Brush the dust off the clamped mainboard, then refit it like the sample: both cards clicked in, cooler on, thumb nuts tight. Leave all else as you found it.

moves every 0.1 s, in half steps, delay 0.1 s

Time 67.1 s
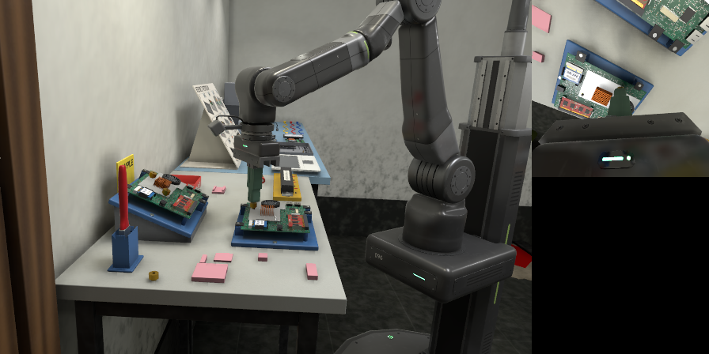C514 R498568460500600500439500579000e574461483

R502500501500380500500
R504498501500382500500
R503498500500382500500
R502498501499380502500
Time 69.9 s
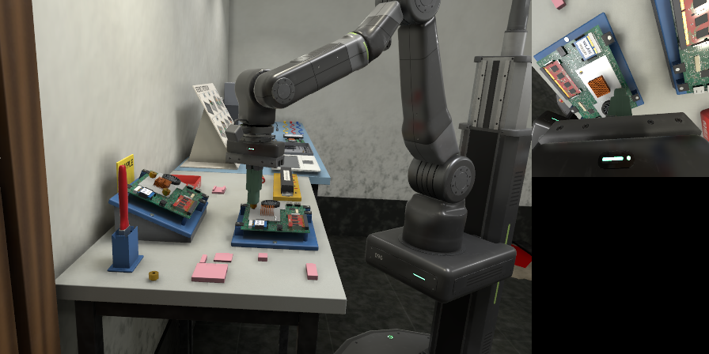C514 R497569460500600499412500548000e574462483

R504504501500622500500
R504504501500622500500
R504504501498622499500
R504504501498622499500
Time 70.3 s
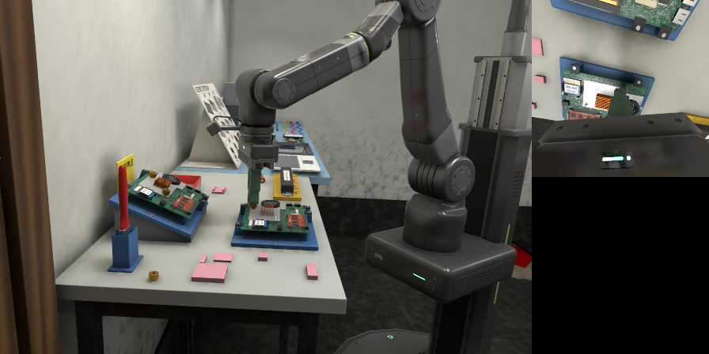C514 R497569460499600500483500599000e574462483

R503504500498622499500
R503504500500622500500
R503504500500622500500
R503504500498622499500
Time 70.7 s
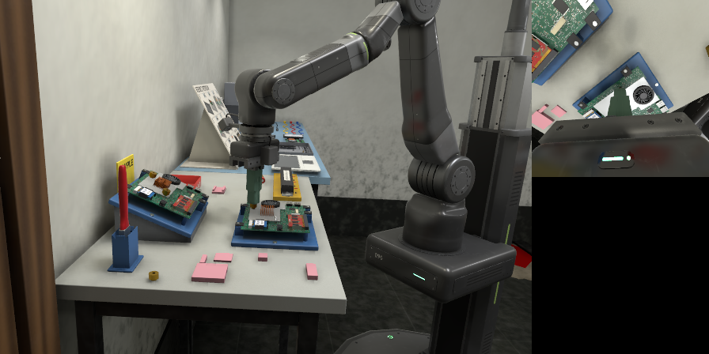C514 R497569460500600500566500575000e573462483

R503504500498622499500
R503504500500622500500
R503504500500622500500
R501504498500622500500
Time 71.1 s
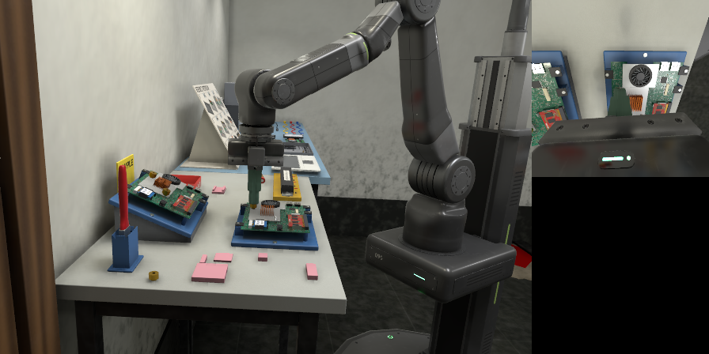C514 R498569460500600500600500495000e573462483

R501504498500614500500
R501504498500572500500
R500504500500528500500
hold
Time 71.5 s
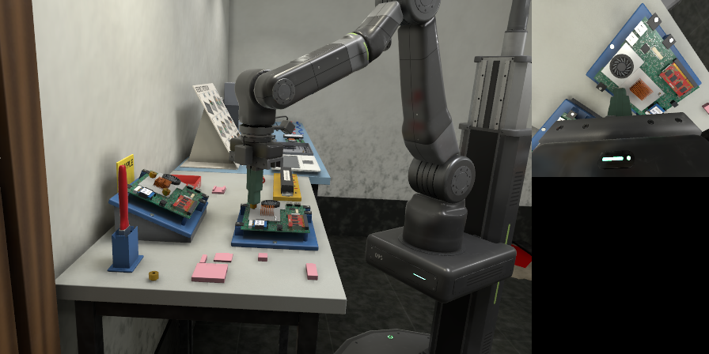C514 R498569460500600500570500429000e573462483

hold
R500498500
R500492500499494502500
R502492501499452502500
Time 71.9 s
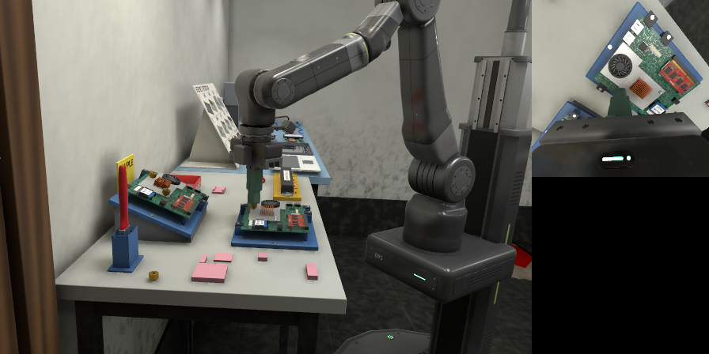C514 R498569460500600500569500427000e573462483

R503494502500406500500
R503498500500386500500
R501500498500382500500
R502500501500380500500
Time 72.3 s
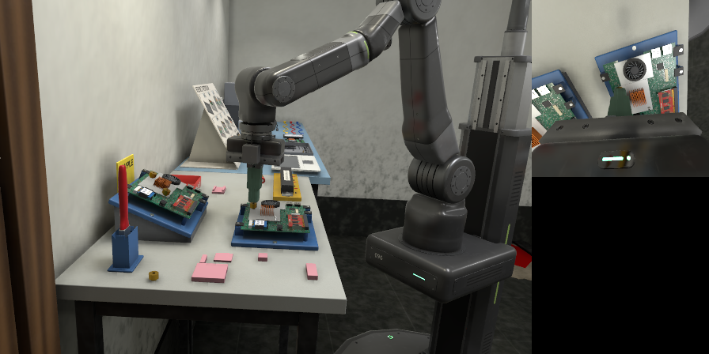C514 R498568460500600500599500487000e574461483

R502498501500380500500
R502498501500380500500
R502498501500380500500
R502500501500380500500
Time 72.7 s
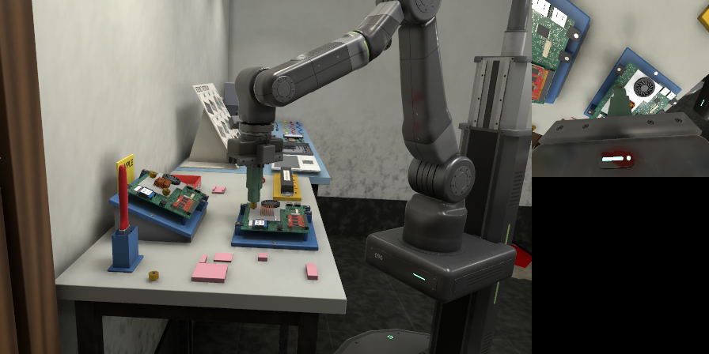C514 R498568460500600500572500570000e574461483

R503500500500382500500
R503500500500382500500
R502498501500380500500
R502498501500380500500
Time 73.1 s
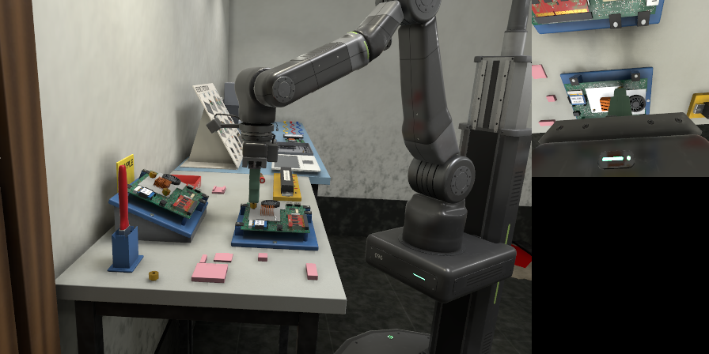C514 R498568460500600500491500600000e574461483

R502498501500380500500
R502500501500380500500
R502500501499382502500
R502498501499382502500
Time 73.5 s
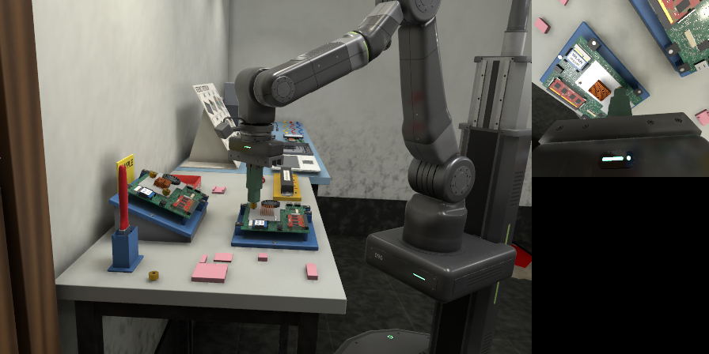C514 R498568460500600500416500555000e574462483

R502498501500380500500
R501498498500380500500
R503500500500380500500
R502498501502380501500
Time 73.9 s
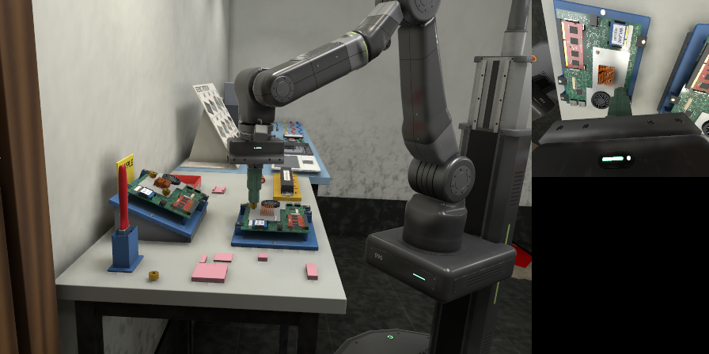C514 R498568460501600500405500469000e574462483

R502498501500380503500
R502498501499382502500
R502500501500382500500
R502500501500380500500
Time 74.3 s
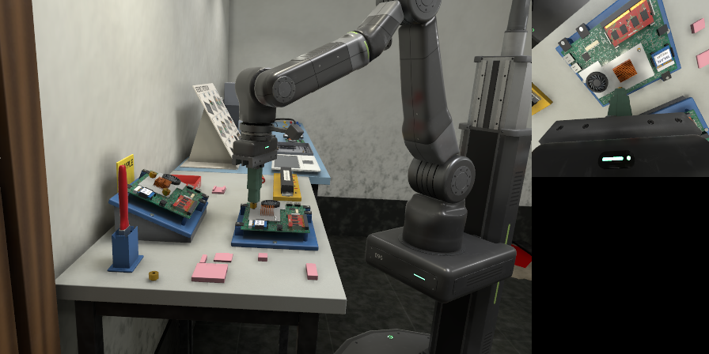C514 R498568460500600500465500406000e574461483

R503500500500388500500
R502504501500430500500
R502508501
R502506501500496500500
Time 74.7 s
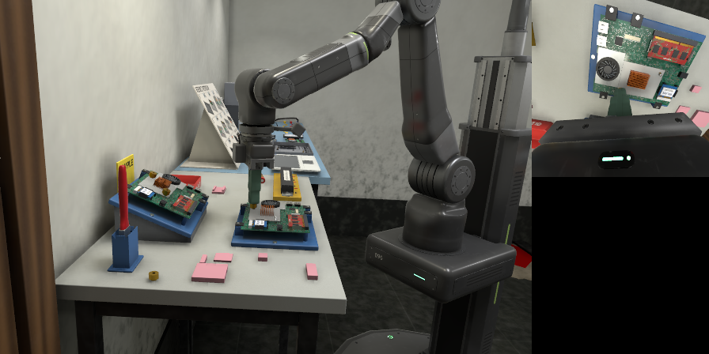C514 R498569460500600500529500404000e573462483

hold
hold
R502504501500552500500
R502504501500602500500
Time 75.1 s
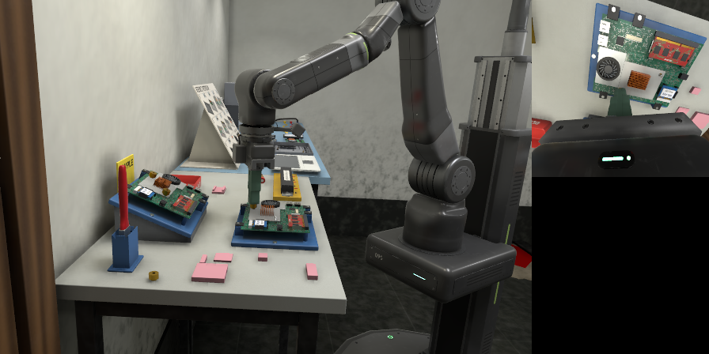C514 R498569460500600500525500403000e573462483

R502504501500620500500
R502504501500622500500
R502504501500622500500
R502504501500622500500
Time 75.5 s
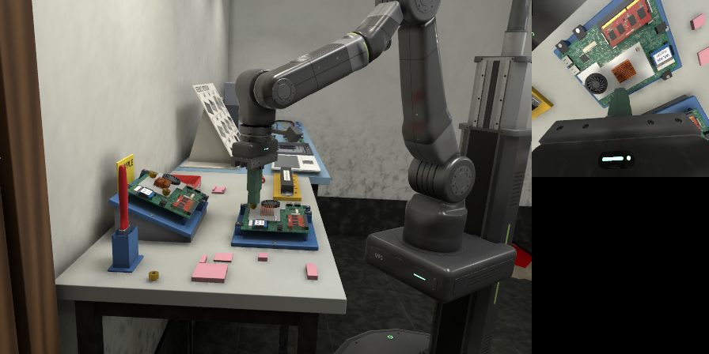C514 R498569460500600500442500419000e573462483

R502504501500622500500
R502504501500622500500
R502504501500622500500
R502504501500622500500
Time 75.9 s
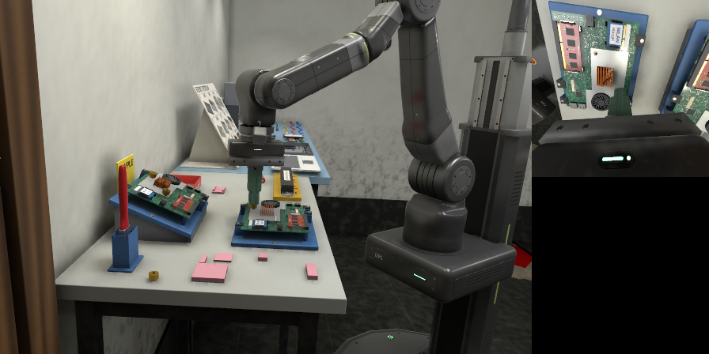C514 R498569460500600500400500495000e573462483

R502504501500622500500
R502504501498622499500
R502504501498622499500
R502504501500622500500
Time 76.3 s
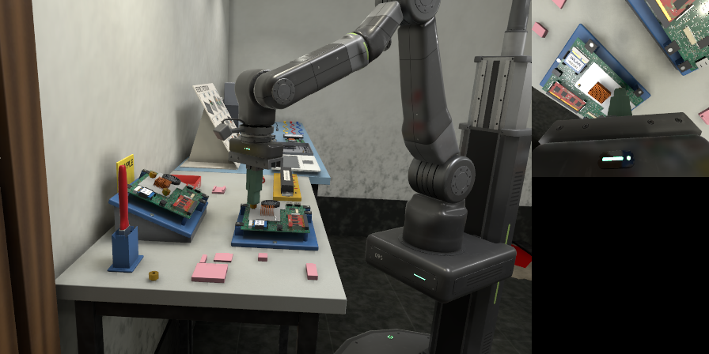C514 R498569460500600500433500575000e573462483

R502504501500622500500
R502504501500622500500
R503504500500622500500
R503504500500622500500
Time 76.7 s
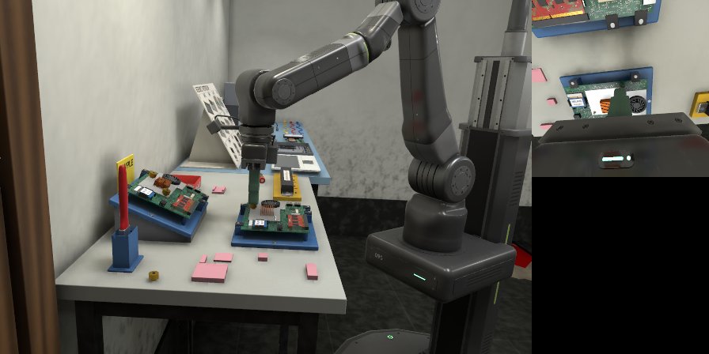C514 R497569460500600500517500599000e573462483

R503504500498622499500
R503504500498622499500
R503504500500622500500
R503504500500622500500
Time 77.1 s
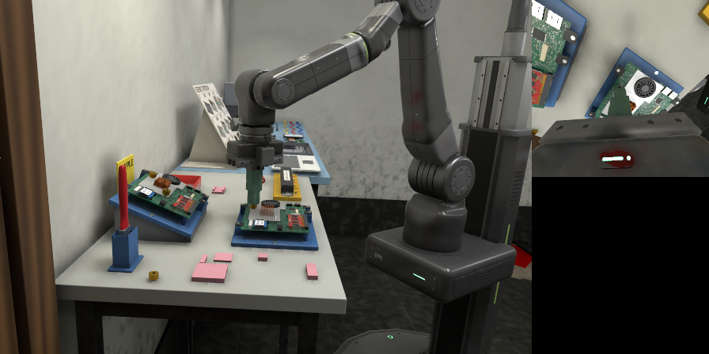C514 R498569460500600500587500548000e573462483

R503504500500622500500
R503504500500622500500
R503504500500622500500
R503504500500614500500
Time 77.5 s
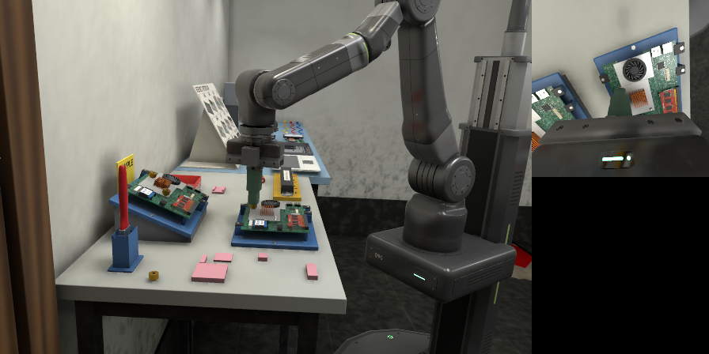C514 R498569460500600500593500462000e573462483

R503504500500572500500
R503504500500528500500
hold
hold
